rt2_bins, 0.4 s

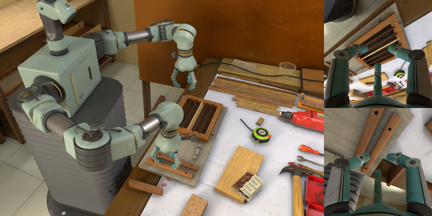R 503 -153 78, 0 1 -100, -14 -99 0, 44, tips 0 -30 147, 26 15 146, -26 15 146. L 487 221 170, 8 -3 -100, 20 98 -1, 52, tips 0 34 147, 29 -17 147, -29 -17 146. Base. Camera 668 -801 911, -21 73 -65, 96 27 -1

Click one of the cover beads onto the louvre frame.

0 128 128 109 128 127 128 176 128 128 128 128 128 128 128 128 128 128 128 128 128 128 128 163 128 128 128 128 128 128 128 128 128 128 128 128
